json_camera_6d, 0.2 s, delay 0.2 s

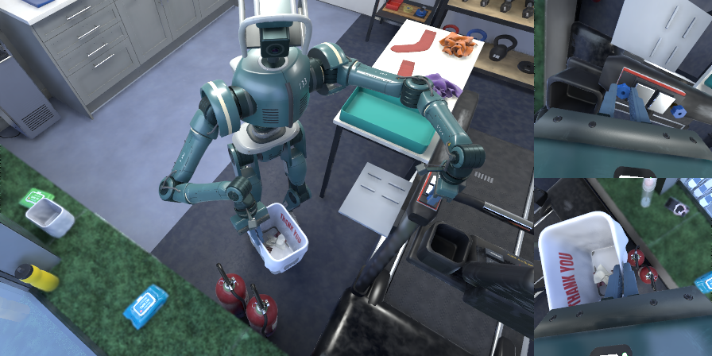R -26 203 1023, 27 82 51, -85 45 -28, 5. L 515 60 973, 2 55 84, 40 -77 50, 22. Base. Camera 1990, -2 -55 -83
{"right": {"position": [-0.026, 0.203, 1.023], "rotation": [0.460, 0.355, -0.814, -0.847, 0.452, -0.282], "gripper": 0.005}, "left": {"position": [0.515, 0.060, 0.973], "rotation": [-0.918, -0.322, 0.230, 0.395, -0.771, 0.499], "gripper": 0.022}, "base": [0.000, 0.000, 0.000]}

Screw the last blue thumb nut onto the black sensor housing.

{"right": {"position": [-0.026, 0.203, 1.023], "rotation": [0.459, 0.354, -0.815, -0.846, 0.453, -0.279], "gripper": 0.004}, "left": {"position": [0.514, 0.061, 0.972], "rotation": [-0.816, -0.475, 0.329, 0.577, -0.687, 0.440], "gripper": 0.000}, "base": [0.000, 0.000, 0.000]}
